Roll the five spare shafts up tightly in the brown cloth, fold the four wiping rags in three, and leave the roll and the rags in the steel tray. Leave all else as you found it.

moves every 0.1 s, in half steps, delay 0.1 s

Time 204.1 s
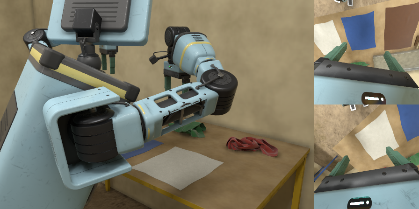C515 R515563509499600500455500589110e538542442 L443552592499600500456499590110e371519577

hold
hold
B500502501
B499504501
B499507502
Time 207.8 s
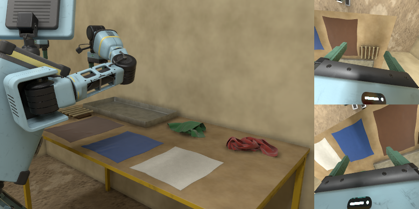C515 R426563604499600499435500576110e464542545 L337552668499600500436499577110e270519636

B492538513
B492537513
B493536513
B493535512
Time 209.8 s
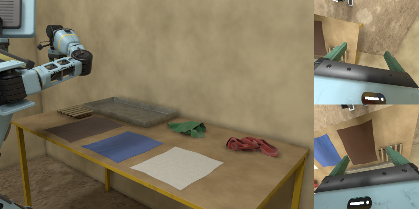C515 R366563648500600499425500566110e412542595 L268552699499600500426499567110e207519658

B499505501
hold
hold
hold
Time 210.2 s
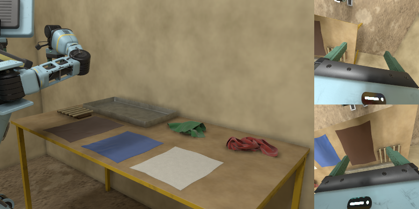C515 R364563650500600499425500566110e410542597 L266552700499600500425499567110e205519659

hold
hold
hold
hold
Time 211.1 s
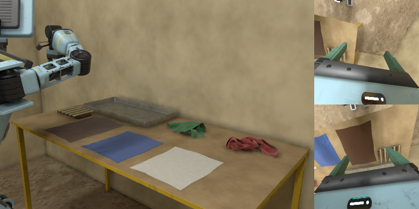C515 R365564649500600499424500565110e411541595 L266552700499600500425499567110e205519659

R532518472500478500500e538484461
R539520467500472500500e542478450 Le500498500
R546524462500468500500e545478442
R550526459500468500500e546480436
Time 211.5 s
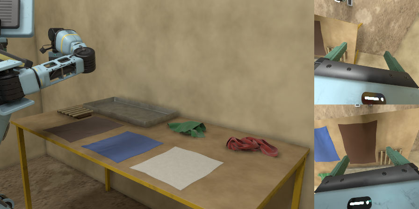C515 R371567643500600500414500551110e419537587 L266552699499600500425499567110e205519659

R553528455500466500500e543492438
R551526455498464500500e541506441
R551528455498464500500
R553528457500466500500
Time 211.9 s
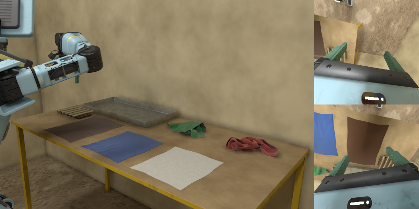C515 R383573634500600500404500528110e428536574 L266552699499600500425499567110e205519659

R553528457500466500500
R551528457498466500500
R551528457498466500500
R551528457500466500500
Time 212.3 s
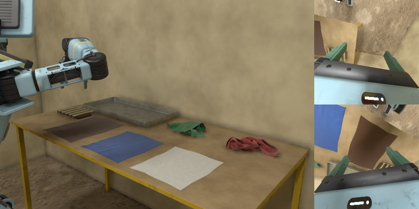C515 R394579625500600500400500502110e436542562 L266552699499600500425499567110e205519659

R553528457500464500500
R551528457500464500500e517518438
R551530457500466498500
R550530459500466498500
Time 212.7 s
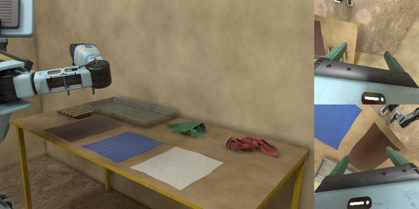C515 R405585616499600500403499476110e441548549 L266552699499600500425499567110e205519659

R549536459498466500500
R546542460498466500500
R544550462500464500500
R544554462500464500500
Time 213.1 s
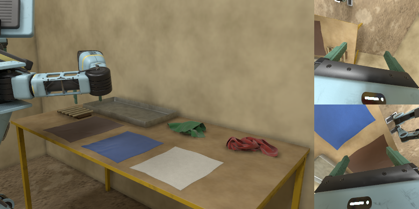C515 R416593607500600500412500452110e443553536 L266552699499600500425499567110e205519659

R539556465500468500500
R533554470500472500500
R526546477500476500500
R521536481500480498500
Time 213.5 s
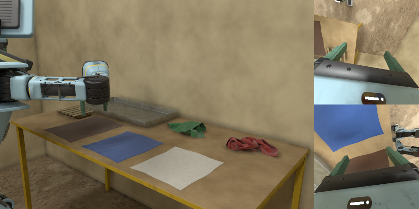C515 R424605600499600500427500432110e442559524 L266552699499600500425499567110e205519659

R514526488500488498500
R509516491500492500500
R505508497
hold
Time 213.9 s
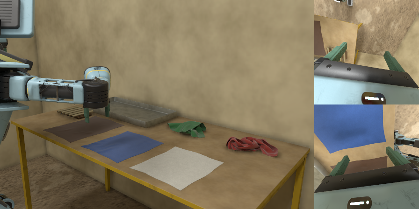C515 R428611597500600500434500425110e442561520 L266552699499600500425499567110e205519659

hold
hold
hold
L500504502
L499510506496500497500
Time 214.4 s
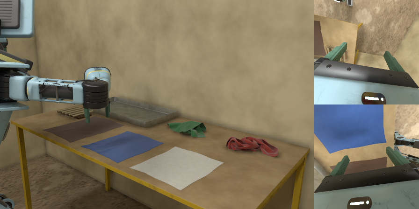C515 R428611597500600500435500424110e442562520 L266552699499600500425499567110e205519659

L499518508495498495500
L498526512493498493500
L498532514493498491500
L500538516491496491500
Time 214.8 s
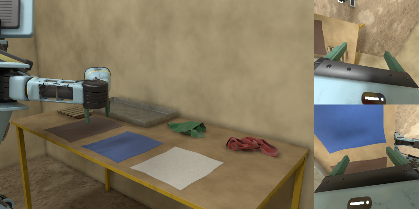C515 R428611597500600500435500424110e442562520 L266556702503600496425505566110e204522661

L505544519490496488500e495548523
L509548522488494486500e496560528
Re500494502 L515550524486494484500e498564528
L523550524486494482500e504566531
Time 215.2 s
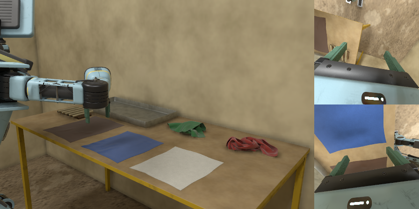C515 R428612597500600500435500424110e442562520 L267566706513598488423518562110e203533666

L531552523486494482500e511568534
L541556524485494482500e519572537
L551558522483496481500e528572543
L564558519484498484500e536576542
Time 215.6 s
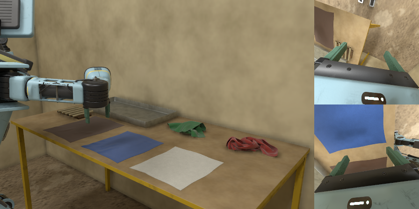C515 R428611597500600500435500424110e442561520 L275577711527594477425535556110e205548673

L577558515484500486500e548572545
L587554511484502488500e558566545
L598550504485504490500e568560544
L607550498485506492500e578556544
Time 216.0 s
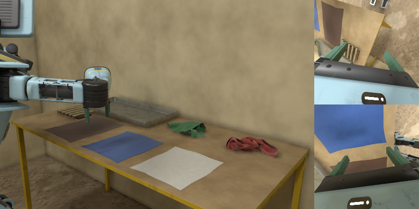C515 R428612597500600500435500424110e442561520 L292589714536587466430549551110e215563682

L614546492487508494500e585544541
L619544489490508499500e592536538
L617544489495506503500e594528532
L615548487497504510500e603520529
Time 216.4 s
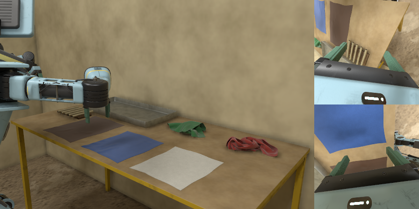C515 R428611597500600500435500424110e442561520 L317599712536582456434556550110e234573692

L613550486502502514500e606514524
L609548488506500515500e605506517
L605546485510500518500e604502509
L598538482514502518500e600492505
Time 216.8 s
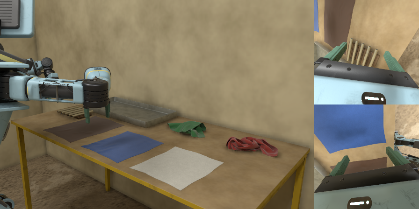C515 R428611597500600500435500424110e442561520 L341609709526586457429548552110e257577697

L592534481518502517500e595486500
L585526484520502515500e590482495
L577520485522502515500e584480490
L569514486522502513500e581478488
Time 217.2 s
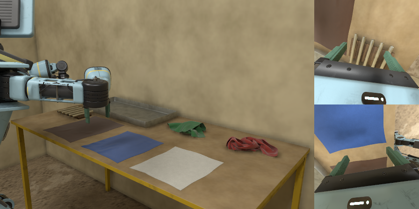C515 R428611597500600500435500424110e442561520 L360616706514594468425531559110e278574697

L562508489523502511500e571476484
L556504490523502509500e565476483
L548502493523502509500e557478482
L541498496521502507500e549480483
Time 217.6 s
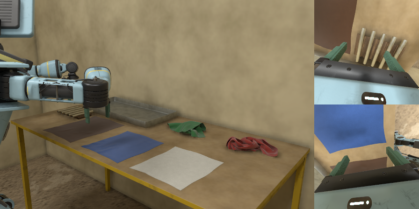C515 R428611597500600500435500424110e442561520 L373617703505599484424514564110e294569693

L535498497518502505500e540480486
L529498496516500504500
L522494499512500504500
L514496498508500501500
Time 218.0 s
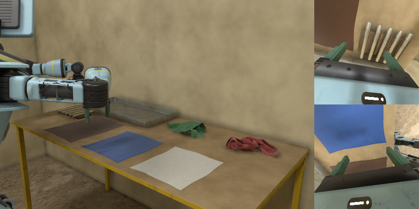C515 R428611597500600500435500424110e442561520 L380617703501600497424502565110e303565690

L508498499506500501500
R500500500
hold
hold
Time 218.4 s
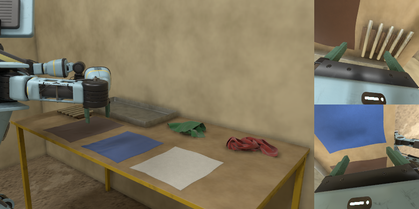C515 R428611597500600500435500424110e442561520 L382616702500600500424500565110e306564689

hold
L500504500500500500493
L500510500500500500475
L502520500
L502526502500500500477
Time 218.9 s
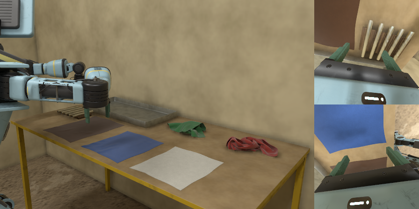C515 R428611597500600500435500424110e442561520 L382617702500600500424500565089e306565689

L502532502
L502532502500500500475
L502532500
L502532500500500500480
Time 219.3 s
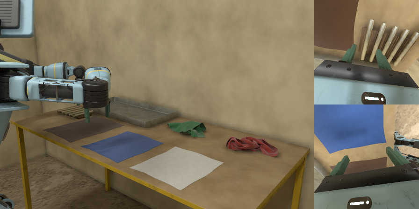C515 R428611597500600500435500424110e442561520 L382624703500600500424500565052e307568688

L502532500
L504530503500500500496
L502528500
L500526500
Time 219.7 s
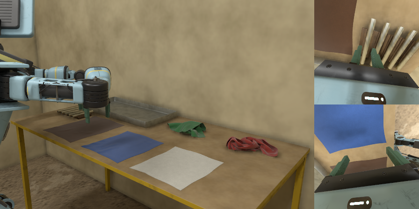C515 R428611597500600500435500424110e442561520 L383630703500600500424500565028e308571687

L500524500
L500522500
L500518500
L500510500
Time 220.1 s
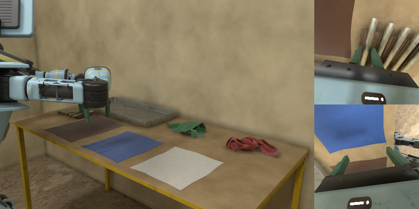C515 R428611597500600500435500424110e442561520 L383636703500600500424500565028e308574686

L500506500
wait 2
L500504500
L500502500500500500493e498494502
L500500500
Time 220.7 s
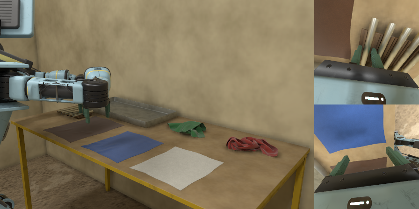C515 R428611597500600500435500424110e442561520 L383636703500600500424500565022e308574686

L500498500
hold
L500498500500500500487
hold
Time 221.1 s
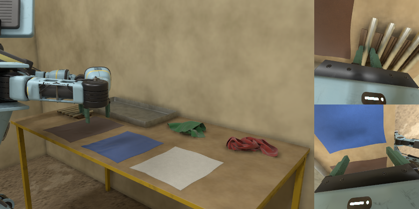C515 R428611597500600500435500424110e442561520 L383636703500600500424500565016e308573686

hold
hold
L500500500500500500492
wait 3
L500494500
L500486498
L501472496
L499464494500502500500
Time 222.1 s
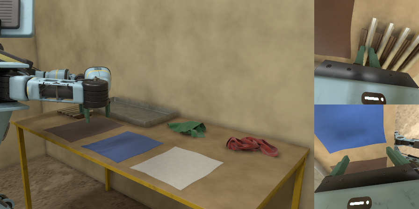C515 R428611597500600500435500424110e442561520 L383635703500600500424500565016e308573686

L500460488500506500500
L501464480498510500500
L500474470498518500500
L500486462500524500500
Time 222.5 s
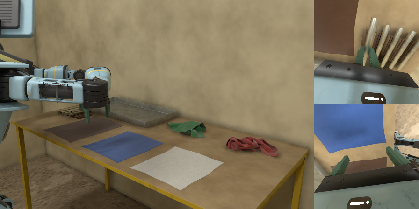C515 R428611597500600500435500424110e442561520 L383627700500600500427500568016e307570687

L499496453500530500500
L499500449500532500500e493496503
L498502447500534500500
L500502447500534500500
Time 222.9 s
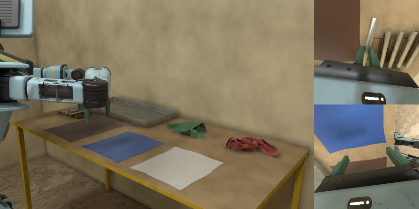C515 R428611597500600500435500424110e442561520 L383626691500600500443500582016e306569688

L500504447498534500500
L500504447498534500500
L499504449500534500500
L499504449500534500500
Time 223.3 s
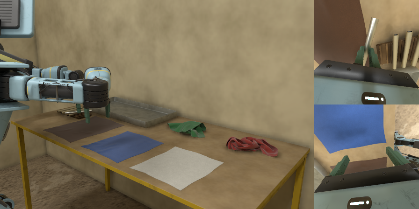C515 R428611597500600500435500424110e442561520 L382627680500600500466500594016e306570688

L500502447500534500500
L498502447500534500500
L498504447500534500500
L499504449500534500500e513496492
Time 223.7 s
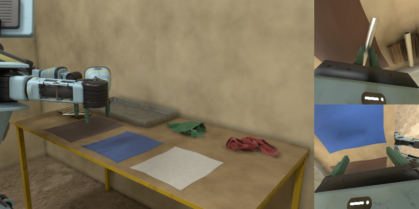C515 R428611597500600500435500424110e442561520 L382627668500600500491500600016e307571687

L499502449500534500500
L499500449500534500500
L500504447500534502500
L500504447500534500500
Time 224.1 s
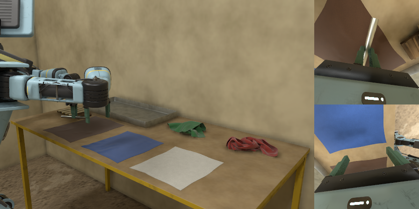C515 R428611597500600500435500424110e442561520 L382628657500600500517500599016e310571685

L500504447498534500500
L500502447498534500500
L499502449500534500500
L499504449500534500500
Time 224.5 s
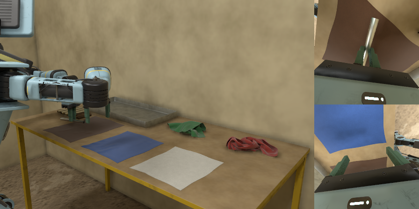C515 R428611597500600500435500424110e442561520 L382629646500600500541500591016e314572682

L499506453500530500500
L498510459500526500500
L498520469500520500500e512504490
L501526480500512500500
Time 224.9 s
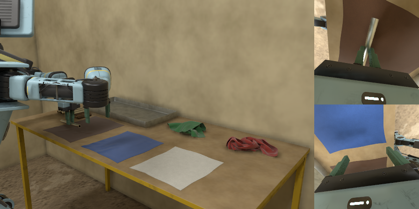C515 R428611597500600500435500424110e442561520 L381631636500600500561500579016e318573679

L501528492
L498528498
L500522500
L500516500
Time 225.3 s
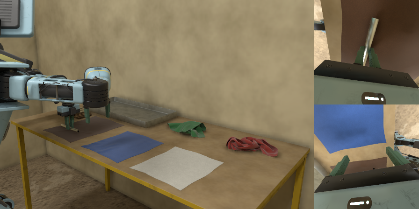C515 R428611597500600500435500424110e442561520 L381637633500600500565500576016e319576677

L500508500
L500504500
hold
hold
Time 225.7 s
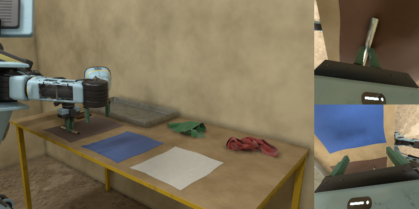C515 R428611597500600500435500424110e442561520 L381639634500600500565500576016e319577677

hold
L500500500
L500502500
hold
L498502500500502500500
hold
L500504500500500500510
L500504500500500500503
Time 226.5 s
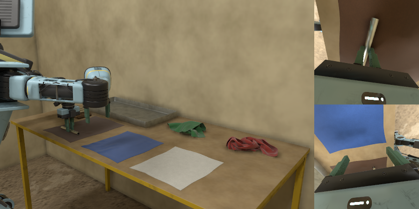C515 R428611597500600500435500424110e442561520 L381639633500600500566500575016e318577677

L500502500500500500505
hold
hold
L500500500
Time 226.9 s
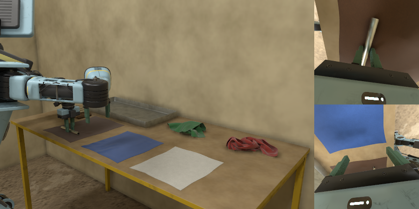C515 R428611597500600500435500424110e442561520 L381640633500600500565500576022e318577677

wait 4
L500492500
L500480500500500500503
L500466500
L500460500
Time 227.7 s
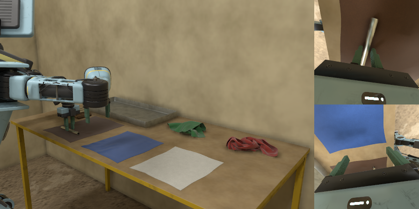C515 R428611597500600500435500424110e442561520 L381637633500600500566500576025e318576677

L500464500
L500476500
L500488500
hold
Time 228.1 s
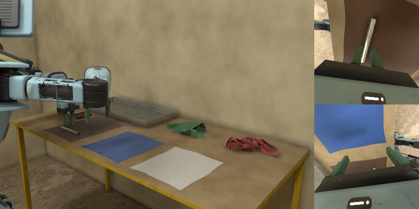C515 R428611597500600500435500424110e442561520 L381630633500600500565500576025e319573678

hold
hold
L501496506
L500492514500496500500
L500490528500490500500
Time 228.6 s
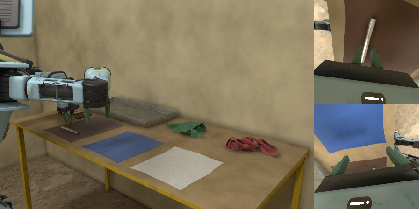C515 R428611597500600500435500424110e442561520 L381630634500600500565500576025e319572678

L498490538500484500500e483488518
L497492548500478500500e479488519
L496496556500472500500
L496496558500466500500
